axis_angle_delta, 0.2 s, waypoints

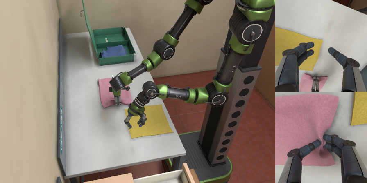R 595 -166 816, -1 -8 -100, 5 100 -8, 4, tips 0 -8 139, 12 13 143, -12 12 143. L 552 163 928, 5 1 -100, 98 17 5, 37, tips 0 28 146, 12 -27 147, -12 -27 147. Base. Camera 769 1068 1953, -19 -74 -65, -97 24 1

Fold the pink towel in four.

right position: -0.1 -0.3 -0.2; gripper: 0.2; thumb: 0.0 -0.1 0.3; index: 0.0 -0.2 0.1; middle: 0.0 -0.2 0.0
left position: 0.0 0.0 0.0; gripper: 3.7; thumb: 0.0 0.0 0.0; index: 0.0 0.0 0.0; middle: 0.0 0.0 0.0
base: 0.0 0.0 0.0
